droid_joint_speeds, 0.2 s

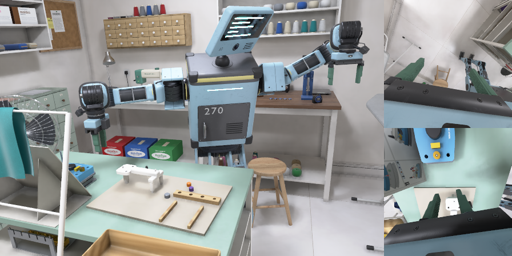R joints 94 83 -59 96 89 -105 117, 415 -547 1050, 0 -1 -100, -97 26 0, 39. L joints 39 113 9 107 120 -108 20, 315 485 1226, 0 0 -100, 0 -100 0, 110. Torso joints 451. Base. Camera 1521 -241 1460, -95 5 -31, 7 100 -5

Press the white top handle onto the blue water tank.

[-0.10, -0.45, 0.14, 0.33, -0.04, -0.08, 1.09, 0.64, -0.01, -0.01, -0.01, 0.01, -0.01, 0.01, 0.00, 0.00, 0.004, 0.000, 0.000, 0.00]
